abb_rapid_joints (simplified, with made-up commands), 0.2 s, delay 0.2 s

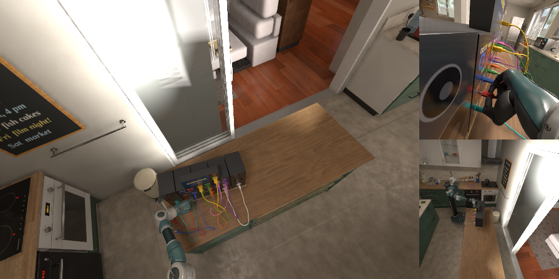R joints 97 18 -118 65 -134 79 -40, 771 -172 981, 54 -9 -84, 28 -92 28, 1, tips 17 35 105, 18 57 108, 6 46 62, -10 44 56, -22 42 51. Torso joints 685. Base. Camera 484 -515 2213, 51 17 -84, 10 -99 -14
MoveAbsJ [96.7,17.7,-118.1,65.0,-134.3,79.1,-40.1], v10, fine, tool0;
g_MoveTo 1.3;
Set_thumb [17.1,34.9,105.4];
Set_index [18.5,56.7,107.8];
Set_middle [6.4,45.7,62.0];
Set_ring [-9.9,43.7,55.7];
Set_little [-22.0,42.4,50.6];
Set_torso [685.4];
Set_base [0.0,0.0,0.0];

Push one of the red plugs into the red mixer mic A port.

MoveAbsJ [95.7,15.2,-117.5,60.0,-133.4,78.3,-41.8], v100, fine, tool0;
g_MoveTo 0.0;
Set_thumb [21.9,58.3,91.0];
Set_index [24.3,34.3,91.4];
Set_middle [6.4,45.7,62.2];
Set_ring [-9.9,43.8,55.7];
Set_little [-21.8,42.4,50.4];
